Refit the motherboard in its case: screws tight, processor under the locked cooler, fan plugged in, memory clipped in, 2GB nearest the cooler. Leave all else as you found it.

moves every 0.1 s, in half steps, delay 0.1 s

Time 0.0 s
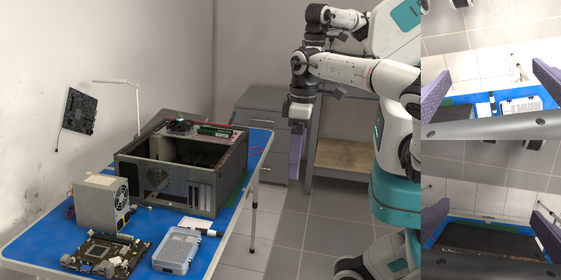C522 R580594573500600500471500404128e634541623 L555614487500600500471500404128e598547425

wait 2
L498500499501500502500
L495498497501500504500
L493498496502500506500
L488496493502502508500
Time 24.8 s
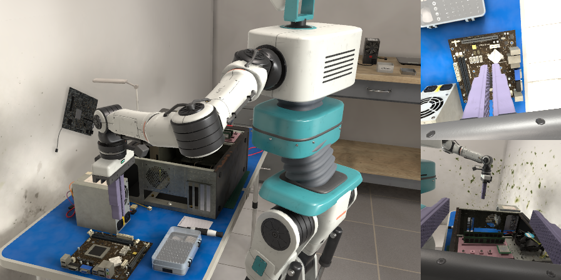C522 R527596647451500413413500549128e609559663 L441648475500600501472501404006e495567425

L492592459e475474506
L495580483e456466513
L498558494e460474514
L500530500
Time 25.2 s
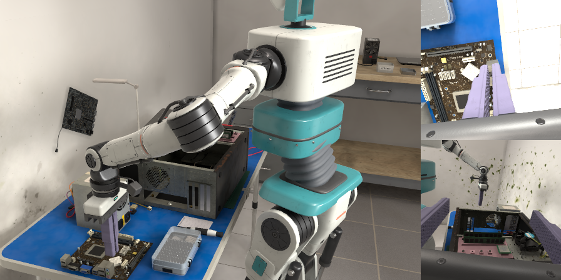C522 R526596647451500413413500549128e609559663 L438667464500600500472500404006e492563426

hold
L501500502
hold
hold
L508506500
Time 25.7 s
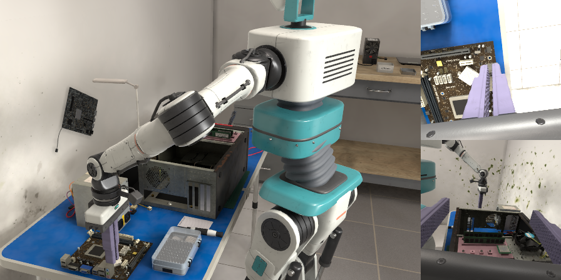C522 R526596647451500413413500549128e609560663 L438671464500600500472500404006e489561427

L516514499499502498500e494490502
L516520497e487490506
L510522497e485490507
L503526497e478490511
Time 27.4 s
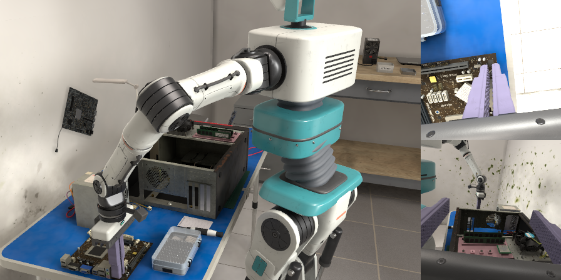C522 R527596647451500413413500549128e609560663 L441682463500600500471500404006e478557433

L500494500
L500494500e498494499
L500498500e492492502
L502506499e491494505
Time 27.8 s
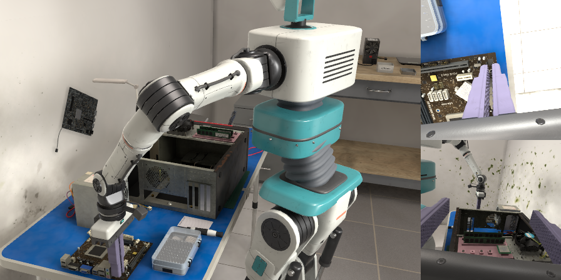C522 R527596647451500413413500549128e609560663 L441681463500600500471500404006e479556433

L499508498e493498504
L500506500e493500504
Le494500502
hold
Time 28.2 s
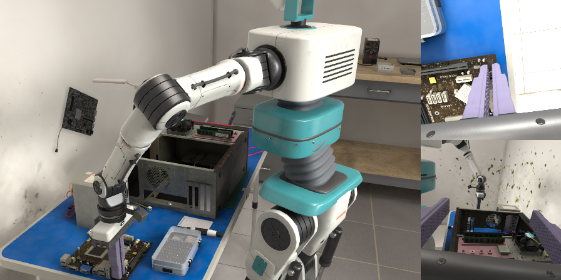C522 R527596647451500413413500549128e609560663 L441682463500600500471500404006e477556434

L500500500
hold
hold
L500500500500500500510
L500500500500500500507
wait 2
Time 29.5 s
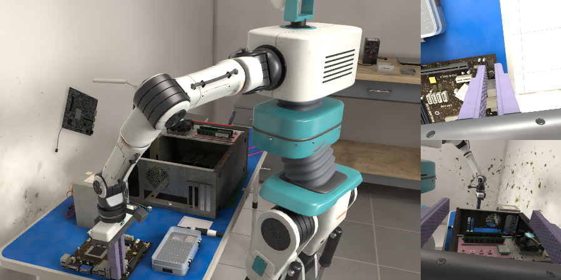C522 R526596647451500413413500549128e609560663 L441682463501600500471500404013e477555434

L499452498
L500460500
L500476500
hold
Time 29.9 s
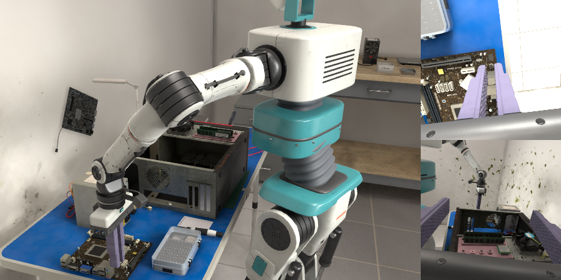C522 R527596647451500413413500549128e609560663 L441672463500600500471500404013e483553430

hold
hold
L493468504500500500497
L486434508
L484412524500496500500
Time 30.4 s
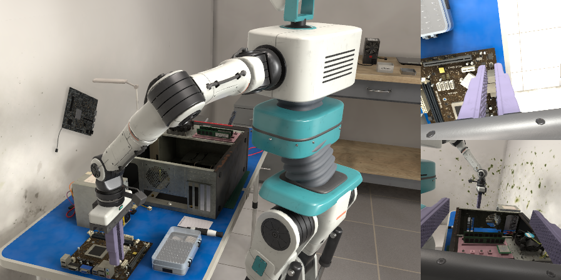C522 R526596647451500413413500549128e609560663 L441669464500600500471500404013e485552429

L484404544500492500500e520500490
L493416573500484500500
L504434597499476498500
L510444608499474498500
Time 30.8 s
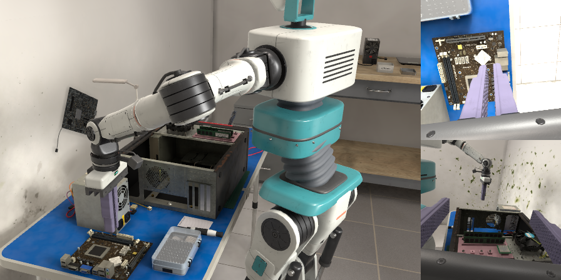C522 R527596647451500413413500549128e609560663 L438650473499600500477500403009e489551427

L511448612500474500500
L515454612500472500500
L520460613502472499500
L528470615502472499500
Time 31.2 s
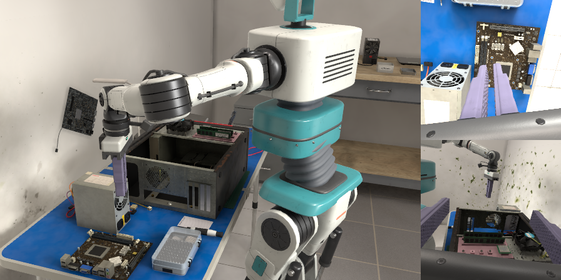C522 R527596647451500413413500549128e609560663 L440638497499600499498499400009e477554434

L535478615500470500500
L539480614500470500500
L539480614502470499500e431504590
L539482614502470499500
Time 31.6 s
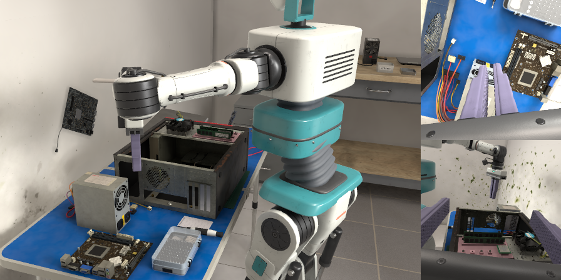C522 R526596647451500413413500549128e609560663 L448632523499600499520499402009e461557450

L541482613502472499500
L552488610502476499500
L563494604502482499500
L570496600502486499500
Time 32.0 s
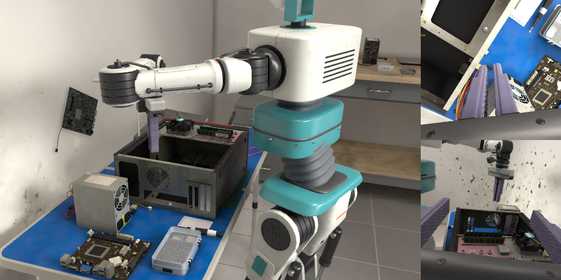C522 R526596647451500413413500549128e609560663 L457629547500600499539500408009e449558473

L573498597502488499500
L573500597502488499500e497502620
L573500597502490499500e506498622
Re502500499 L575500596502490499500
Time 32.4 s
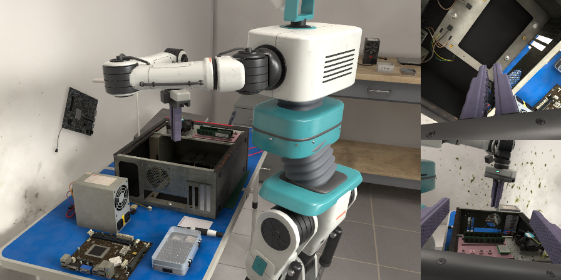C522 R526596647451500413413500549128e608559663 L473628569500600499548499413009e445559500

L575498596502488499500
L573496597502488499500
L575502596502490499500
L574500599502490499500
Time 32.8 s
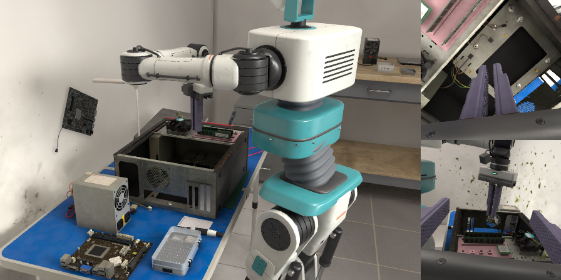C522 R526596647451500413413500549128e608559663 L490628590500600499556499417009e451559527

L573498597502490499500
L573498597502490501500
L570504592502490501500
L547524565502492499500
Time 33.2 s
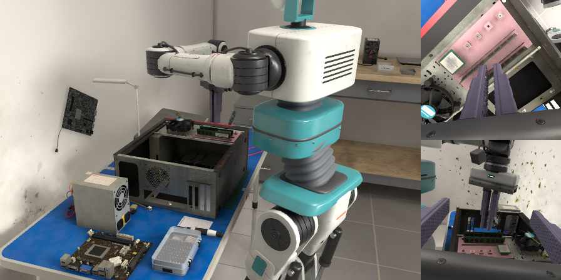C522 R526596647451500413413500549128e609559663 L506628612500600499562499422009e466559550

L524544537
L507550515
L501542504
L498524501502500501500
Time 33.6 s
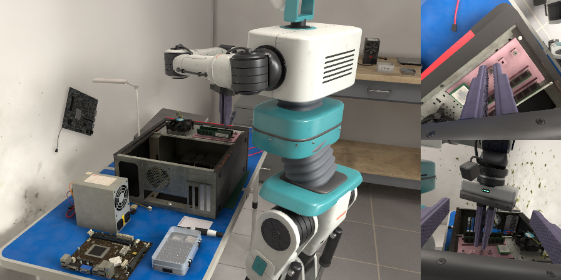C522 R526596647451500413413500549128e609559663 L514635621500600499565499424009e476563558

hold
hold
hold
L498504499
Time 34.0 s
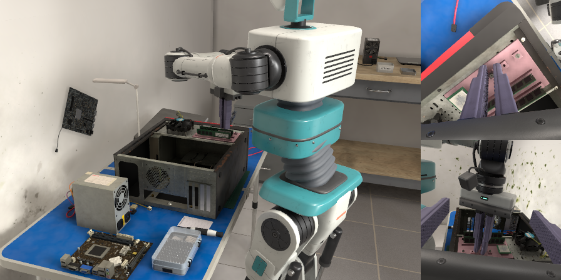C522 R527596647451500413413500549128e609559663 L514638622500600500565500424009e475564558

L498506499501498498500
L499508498
L500508500500500500500
L500506500
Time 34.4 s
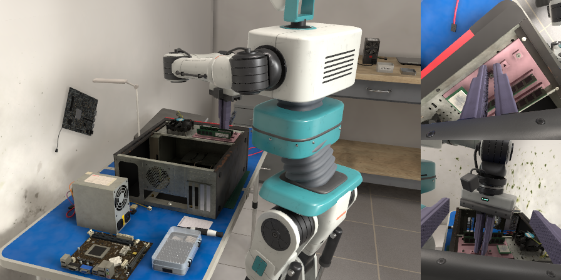C522 R526596647451500413413500549128e609559663 L513639621501600500566500425009e475565557

L500504500
hold
hold
hold
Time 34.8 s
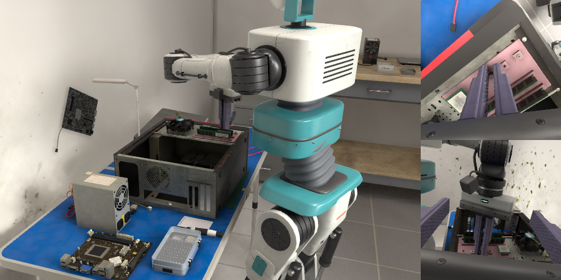C522 R527596647451500413413500549128e609559663 L513640621500600500566500425009e475565557

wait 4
L500502500500500500497
hold
hold
L500502500500500500497
hold
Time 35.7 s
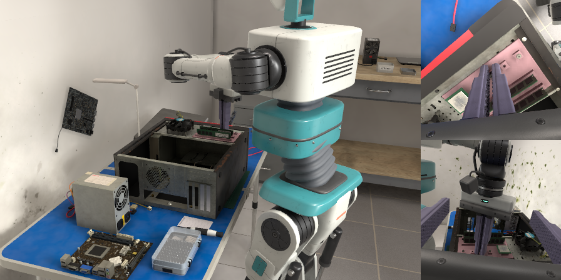C522 R527596647451500413413500549128e608559663 L513640621500600500566500425006e475565557

hold
L500502500500500500504
hold
hold
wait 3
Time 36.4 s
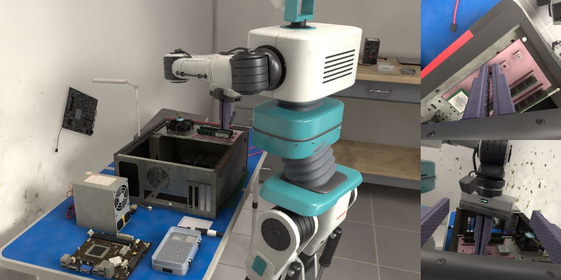C522 R527596647451500413413500549128e608559663 L513640621500600500566500425006e475565557

L500498500
L500494500
L500486500
L498476499
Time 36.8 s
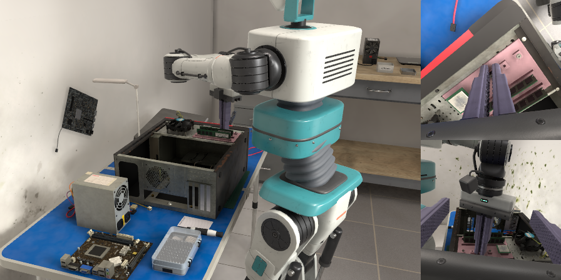C522 R526596647451500413413500549128e609559663 L513639621500600500566500425006e475565557

L491456492
L483442478
L458456446499496496500
L434482413496490495500
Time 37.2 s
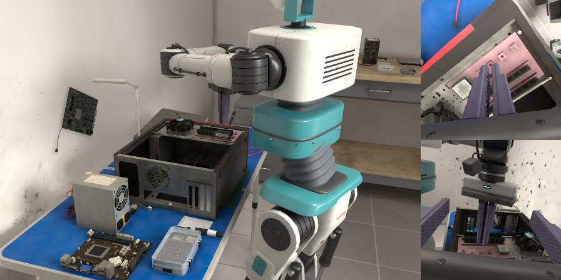C522 R527596647451500413413500549128e609559663 L511631619500600500566500425006e472560555

L423498396496488495500
L422502394496490495500
L424504394496490495500
L424504394494490495500
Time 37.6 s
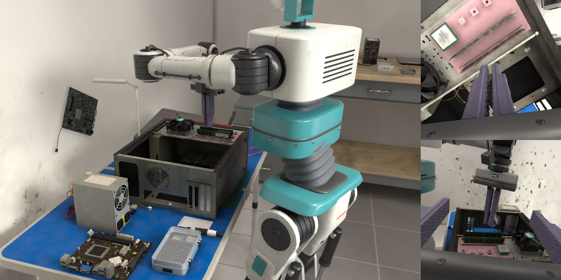C522 R526596647451500413413500549128e608559663 L496628598503600500571498430006e455560534

R500500500 L422504394494490495500
L422502394494490495500
L422502394496490495500
L422504394496490495500
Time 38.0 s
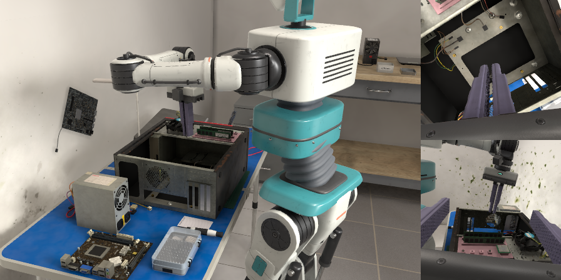C522 R527596647451500413413500549128e609559663 L479628575507600498576494435006e446560507

L424504394496490495500
L428504392496490495500
L437508389497492497500
L446512385
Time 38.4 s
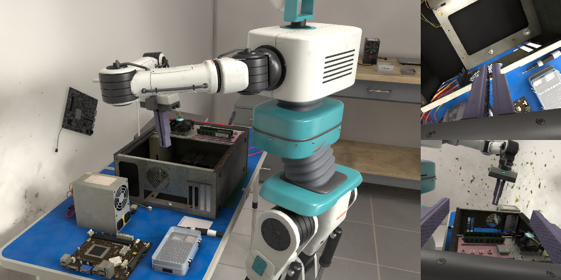C522 R527596647451500413413500549128e609559663 L462629552511599498580490442006e447560479

L455516380
L467520376
L472522375
L473524377
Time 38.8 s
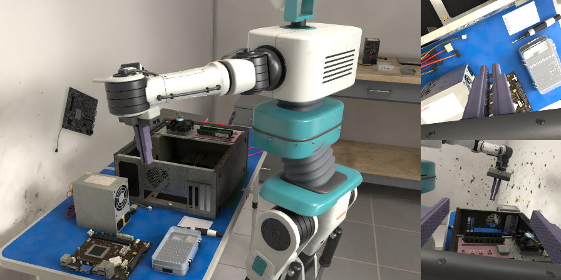C522 R527596647451500413413500549128e609559663 L452633526512599498581489443006e458558454

L480540387
L492562404
L509592441
L518614478
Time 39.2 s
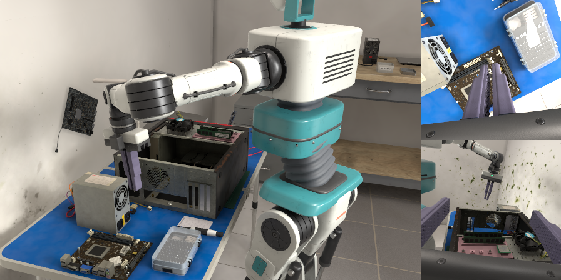C522 R527596647451500413413500549128e609559663 L448642501512599497581489443006e472554438

L516620497498500501500
L506614500
L502590499
L501562502
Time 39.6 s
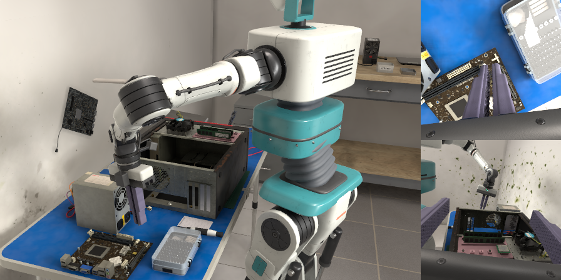C522 R526596647451500413413500549128e609559663 L451667498513599496581487443006e467559443

L501532502
hold
hold
hold
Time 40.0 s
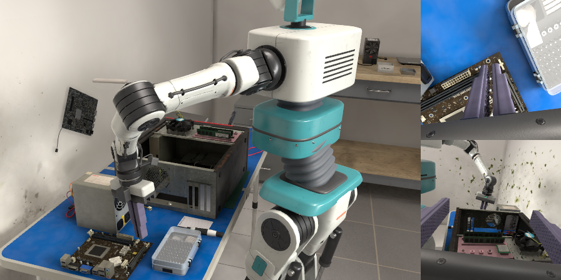C522 R527596647451500413413500549128e609559663 L451676498512599496581488443006e464562446

hold
L502500506
L506502513
L509506516
L511508515e488502514
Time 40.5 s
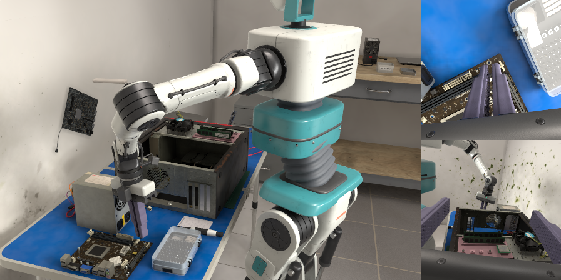C522 R527596647451500413413500549128e609559663 L452676499512599496581488443006e464562447

L507512510
L502512506
L502514501
L501514502
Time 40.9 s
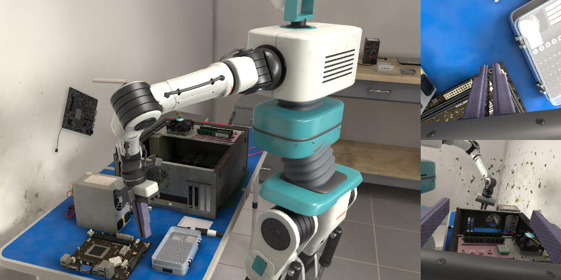C522 R527596647451500413413500549128e608559663 L453679502512599496581488443006e462563449

L500512500
L500510500
L500508500
L500506500
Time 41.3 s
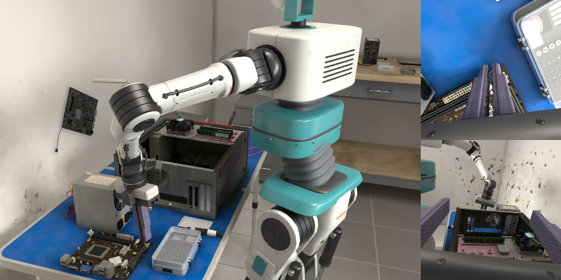C522 R527596647451500413413500549128e608559663 L453681502512599496581488443006e461564451

L500504500
hold
hold
hold
L500500500501500502510
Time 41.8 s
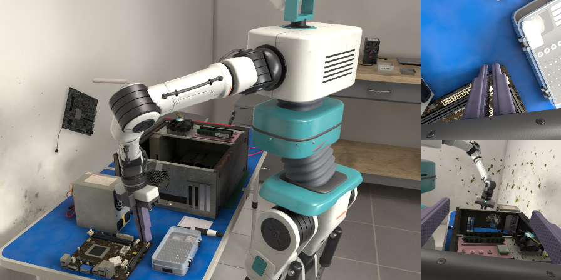C522 R527596647451500413413500549128e608559663 L453682502512599496581488443006e461564451

L500500500500500500504
L500500500500500500500
hold
hold
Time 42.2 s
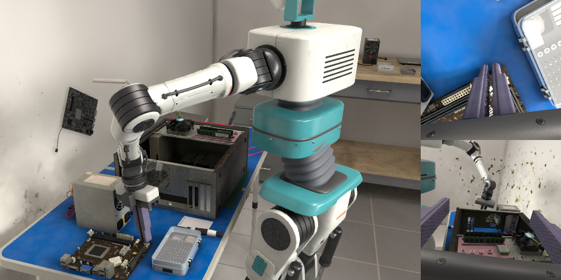C522 R527596647451500413413500549128e608559663 L453682502512599497581488443009e461564451

hold
hold
hold
hold
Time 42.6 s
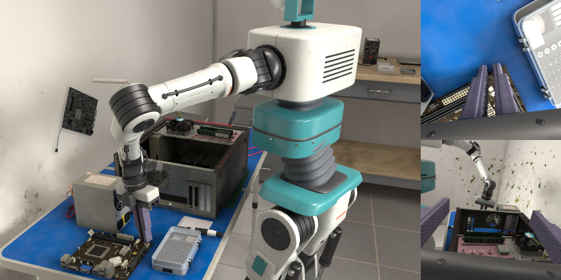C522 R527596647451500413413500549128e608559663 L453682502512599497581489443009e461564451

hold
hold
L500478500
L500456500
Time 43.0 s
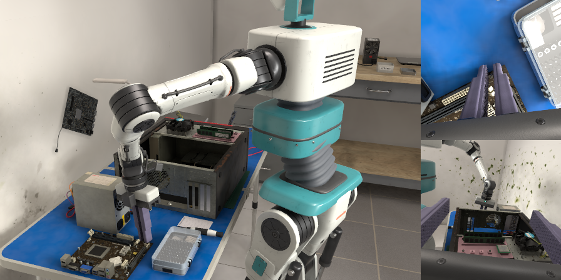C522 R527596647451500413413500549128e608559663 L453682502512599497581489443009e461564451

L500450500
L500458500
L500476500
hold
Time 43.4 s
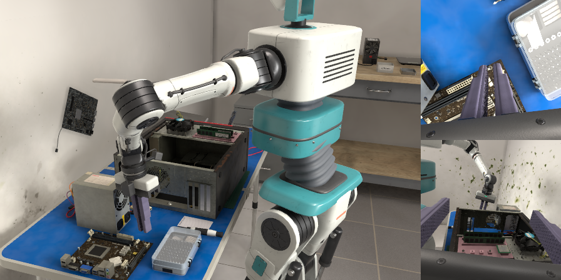C522 R527596647451500413413500549128e608559663 L453673502511599497581489443009e464561446

hold
hold
L477496494501492502540
L452492485502484506540
